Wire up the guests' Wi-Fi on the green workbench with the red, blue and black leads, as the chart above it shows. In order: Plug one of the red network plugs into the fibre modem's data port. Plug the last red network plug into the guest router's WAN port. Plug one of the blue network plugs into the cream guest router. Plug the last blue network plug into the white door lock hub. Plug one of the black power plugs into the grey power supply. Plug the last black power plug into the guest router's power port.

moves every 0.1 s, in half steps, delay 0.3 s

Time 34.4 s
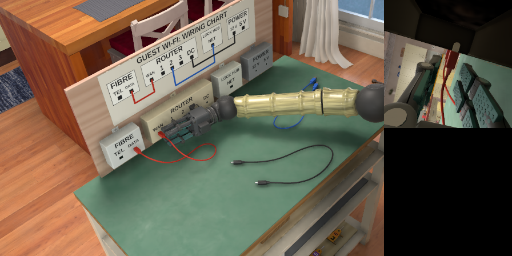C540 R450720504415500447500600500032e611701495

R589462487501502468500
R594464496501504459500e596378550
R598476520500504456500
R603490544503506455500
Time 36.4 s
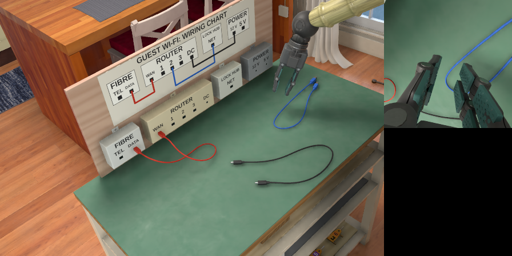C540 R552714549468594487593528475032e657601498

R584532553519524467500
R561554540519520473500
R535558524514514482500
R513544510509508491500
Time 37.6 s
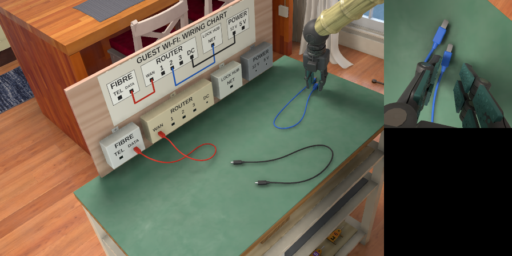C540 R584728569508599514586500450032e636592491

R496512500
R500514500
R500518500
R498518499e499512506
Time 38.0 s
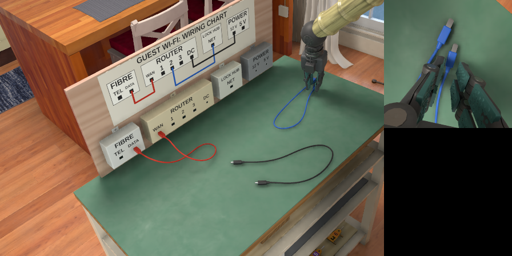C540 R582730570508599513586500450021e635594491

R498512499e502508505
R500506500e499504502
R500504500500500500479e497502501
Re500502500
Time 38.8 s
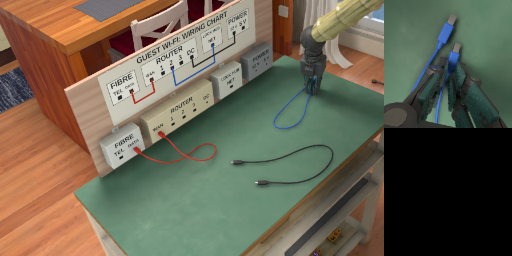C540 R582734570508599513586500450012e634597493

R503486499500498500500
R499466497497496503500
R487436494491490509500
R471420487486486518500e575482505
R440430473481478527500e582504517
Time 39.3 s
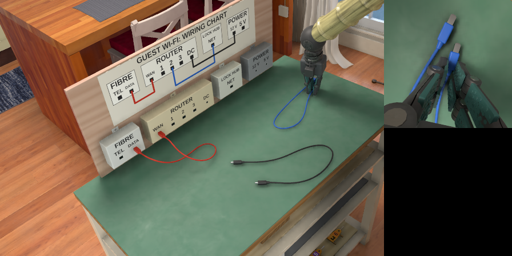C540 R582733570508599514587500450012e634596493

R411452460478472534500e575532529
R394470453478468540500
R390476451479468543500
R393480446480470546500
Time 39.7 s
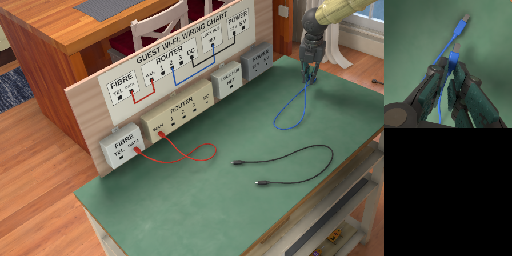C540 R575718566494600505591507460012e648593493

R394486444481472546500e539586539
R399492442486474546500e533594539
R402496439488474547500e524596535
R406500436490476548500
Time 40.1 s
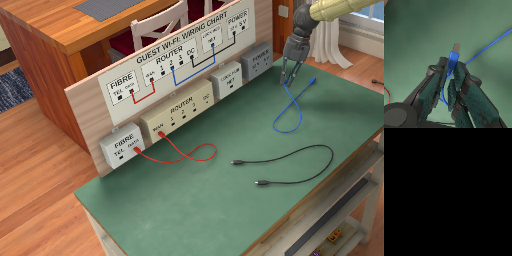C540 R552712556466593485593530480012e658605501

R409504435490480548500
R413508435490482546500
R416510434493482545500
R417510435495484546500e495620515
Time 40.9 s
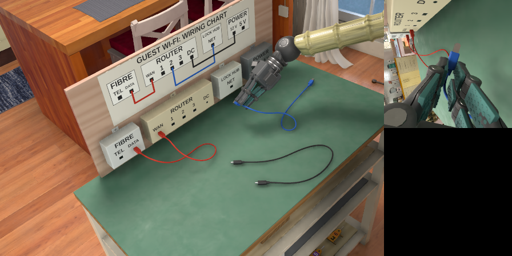C540 R512713529427551456558582500012e661647512

R421516443497494545500
R427522463498498539500
R433526488498500530500
R447528507497500521500
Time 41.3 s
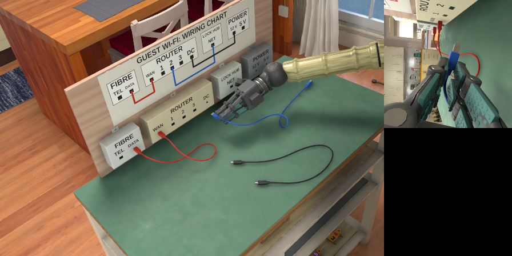C540 R494715515418524449527596501012e654674512

R460528517499500513500
R471520522500500509500
R478514519e470524484
R487508510e484516491
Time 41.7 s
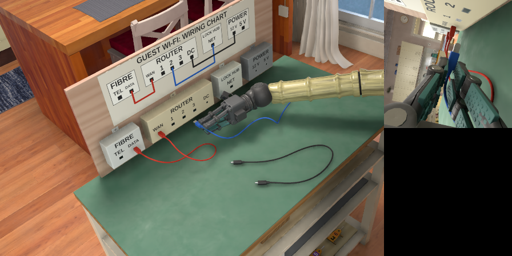C540 R480720512415504447505600501012e641695506

R497504501e499506497
Re502500501
hold
hold
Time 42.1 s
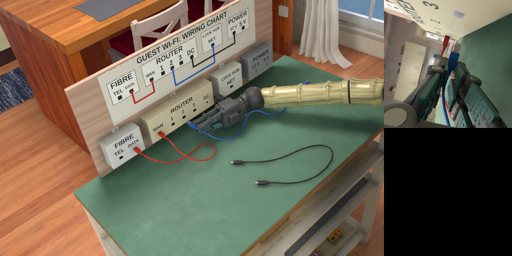C540 R475724516415501447501600501012e634700503

hold
hold
hold
hold
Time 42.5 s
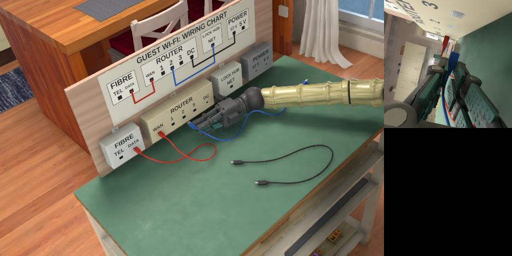C540 R475724516415501447501600501012e634700503

hold
hold
hold
hold
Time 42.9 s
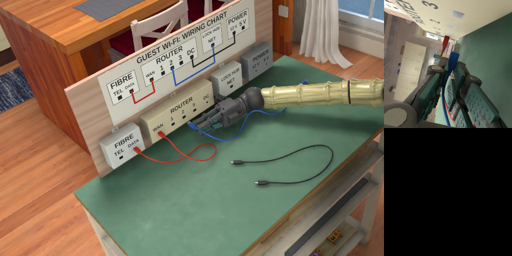C540 R475724516415501447501600501012e634700503

hold
hold
hold
hold
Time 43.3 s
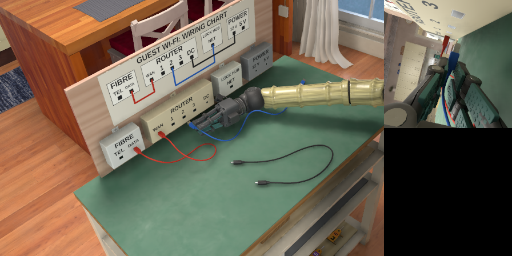C540 R475724516415501447501600501012e634700503

R499498502
R497494503499500502500
R494492504
R494492504
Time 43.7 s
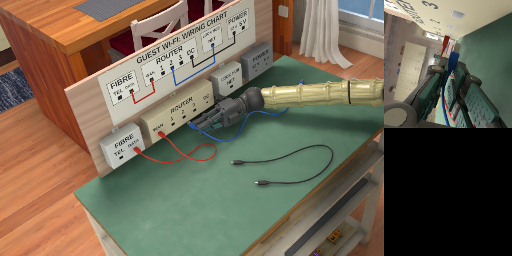C540 R475724516415501447501600501012e634700503

R495492506
R495492506
R495492506499502502500
R493494506
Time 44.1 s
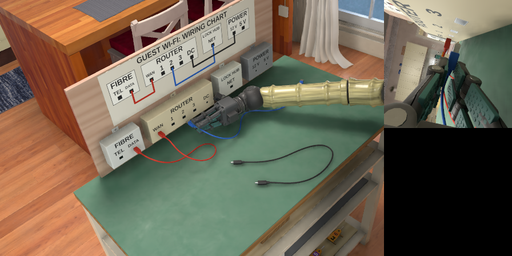C540 R474723517415500447500600500012e633700503

R495496506
R494496508
R492496507
R491498505
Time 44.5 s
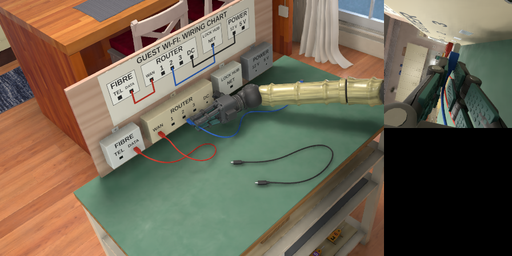C540 R473721518415499447499600500012e631699503

R492500507
R491500509
R491500511
R490500513
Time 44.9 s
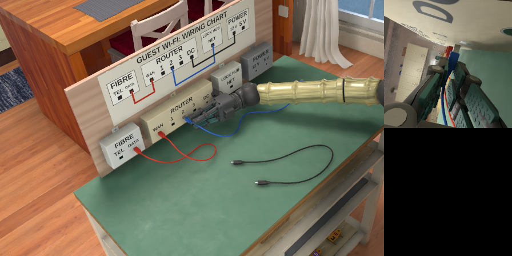C540 R472720520415499447499600500012e629698503

R489500515
R486500516
R497502501500500500500
R501502498500502500500
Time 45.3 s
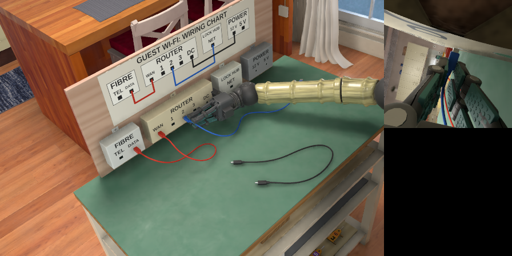C540 R471720521416499446499600500012e627698502

hold
R502500496
hold
hold
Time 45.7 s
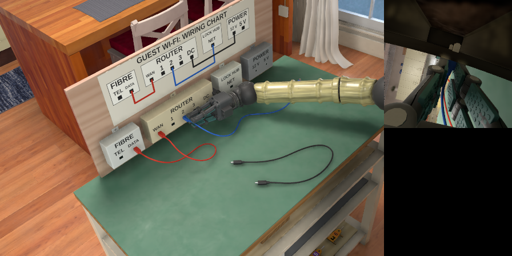C540 R470720522415499447498600500012e626698502

hold
R503500497501500498500
R504500495
R504500495500500500500
hold
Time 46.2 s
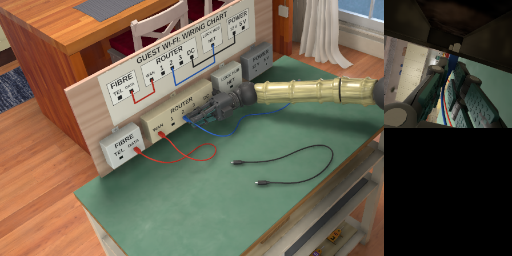C540 R470720522415499447499600500012e626698502

hold
R501498498500500500500
hold
hold
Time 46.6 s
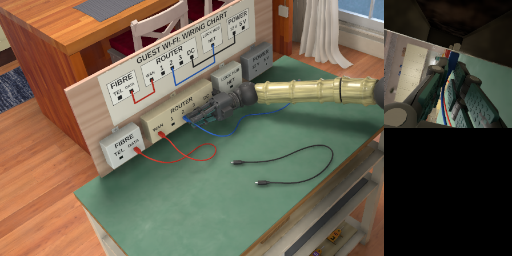C540 R470720522415499448499600501012e627698502

hold
R500500500
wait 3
R501500498500500500520
R503500497
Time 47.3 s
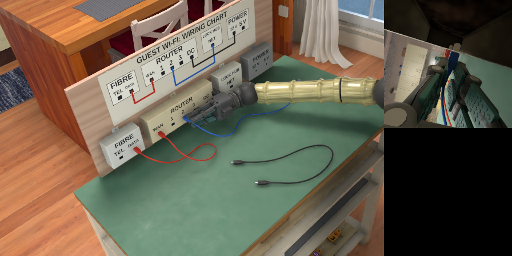C540 R470720522415499448499600501012e627698502

R506500496
hold
hold
R500500500500498500500
hold
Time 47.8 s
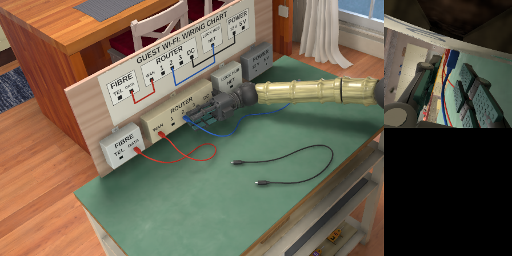C540 R471720521415499448499600500032e628698502

R500498500
hold
hold
R502500501
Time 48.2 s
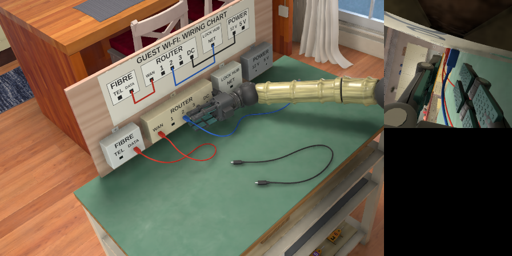C540 R471721521415499447499600500032e627698502

R514500504
R530496507501500498500
R555484500503502488500
R573470489505502478500
R584462489508502467500e599406538
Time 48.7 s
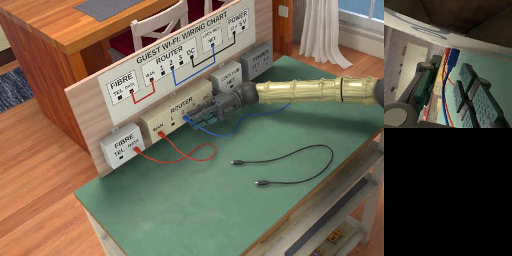C540 R472720522415499447499600500032e629698503

R584462494508502458500e586380532
R587470515508506453500
R590484543509508449500
R594490564510510448500
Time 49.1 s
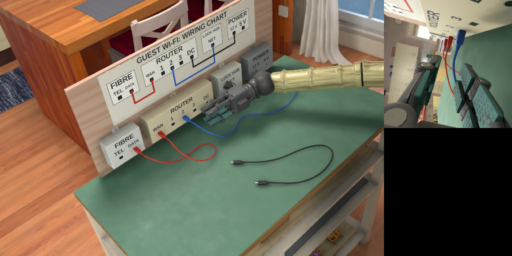C540 R487715521415514449514599504032e647685509

R595494571510512448500e527364493
R598496575510514448500
R598498575512516448500
R597496576515520447500
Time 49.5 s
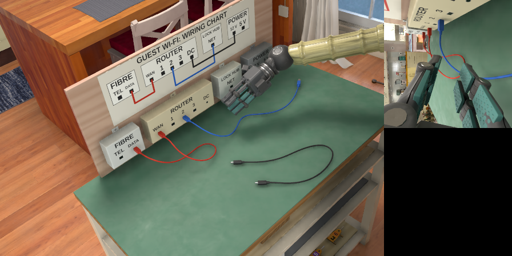C540 R506711528423546456549587507032e660654513

R595496576517522448500e484390471
R595496576518522449500e476402470
R597498576518524451500e469408466
R597498576521526453500e461414465
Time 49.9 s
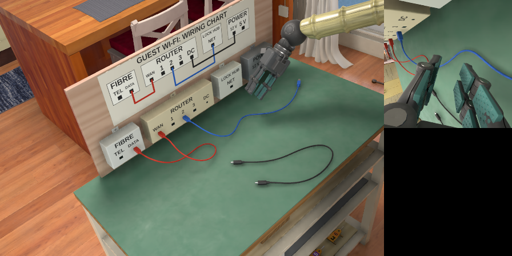C540 R528711544441575470578563504032e663628509

R597498576524526452500e455424464
R593506572525526454500e445438467
R586524567525526459500e436456471
R568548554524522467500e434480481
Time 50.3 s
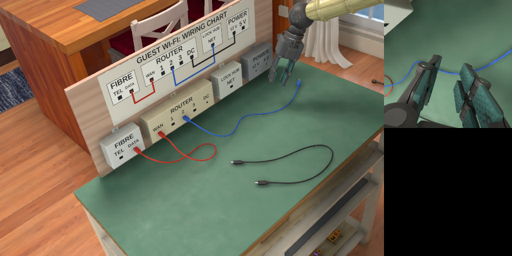C540 R550711560468594489595532494032e658609502

R543568537520516476500e435502493
R521570516512510483500e445516500
R506552505507504490500e462518503
R499528502504502495500
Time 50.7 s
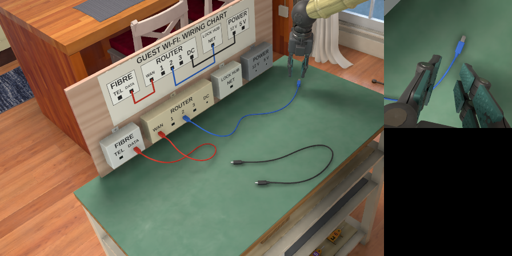C540 R568716574495599509598506479032e647600497

R500510500
hold
hold
hold
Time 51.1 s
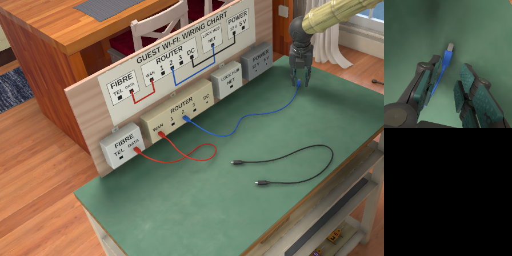C540 R571728577504599515597500475032e639603497

R491504500500500500489
R485508500
R489512500
R496514500
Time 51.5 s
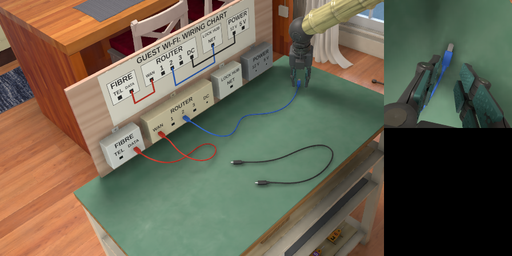C540 R571728577504599515597500475032e639603497

R500516500
R501518498
R500516500
R500512500
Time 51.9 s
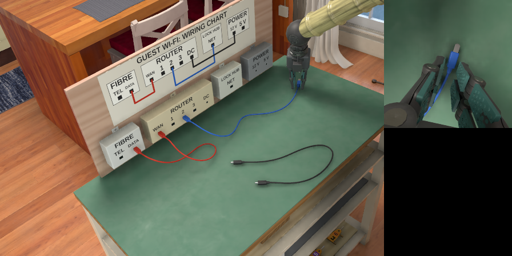C540 R569731577504599515597500475021e636606498

hold
R501504498500500500479
hold
hold
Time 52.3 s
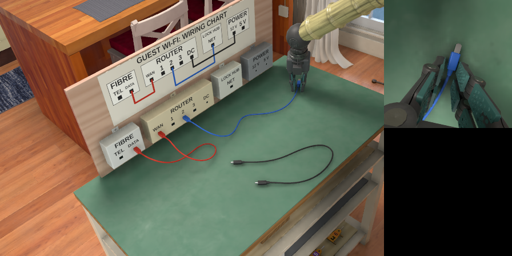C540 R569734577504599515597500475021e635607499

R502502501
hold
hold
R500486500
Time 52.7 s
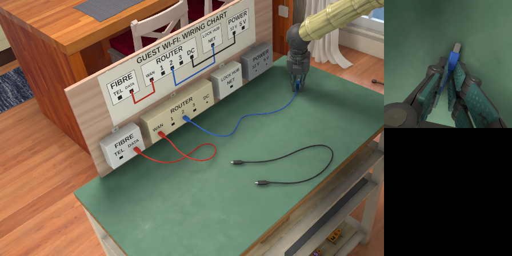C540 R569734577504599515597500475012e635607499

R499466497500498500500
R491436491497490503500e527472493
R481418483493480506500e544470494
R464424468489468515500e556482501
R447442457483458523500e566506514
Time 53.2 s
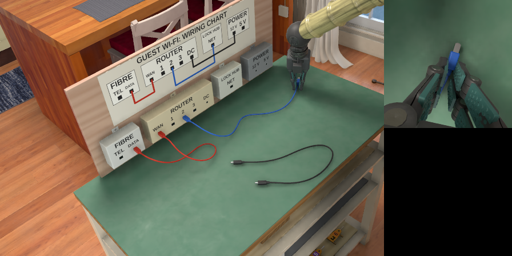C540 R569731577504599515597500475012e636605498

R441460456480456530500e572534526
R444474459479460537500
R448486464479464541500
R452488470480466546500
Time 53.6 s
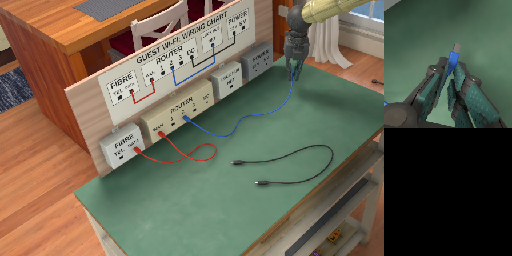C540 R561715570491599507600509498012e648601498

R456494476481470548500
R459500479482474551500
R458504481481478553500e550620529
R457508483480482555500e539632526
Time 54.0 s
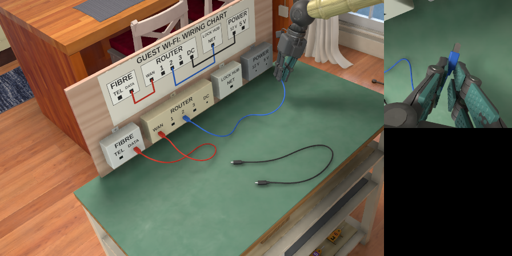C540 R549710562464592486590538522012e662615505

R455514484480484555500
R451520487478488554500
R449526491477492551500
R453530492479494547500
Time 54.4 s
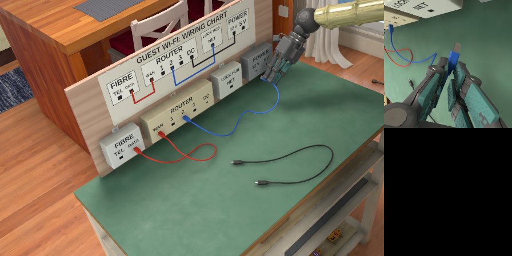C540 R540710558437570466564571529012e672639510

R459530495480498539500
R462528496481500533500
R462528496481500529500
R464530497484498526500
